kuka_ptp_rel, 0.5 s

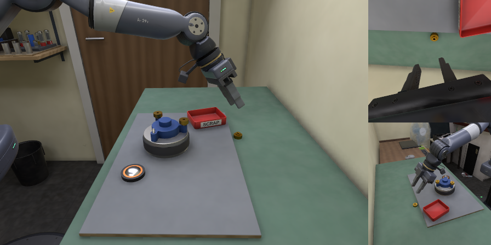R joints 3 63 39 -16 49 6, 802 -86 119, 48 -24 -84, 9 97 -22, 42. Torso joints 480. Camera 496 -612 365, 25 85 -46, 95 -30 -3

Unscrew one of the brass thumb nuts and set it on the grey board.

PTP_REL {A1 -0.81, A2 7.12, A3 -2.62, A4 -4.10, A5 -2.93, A6 29.82}
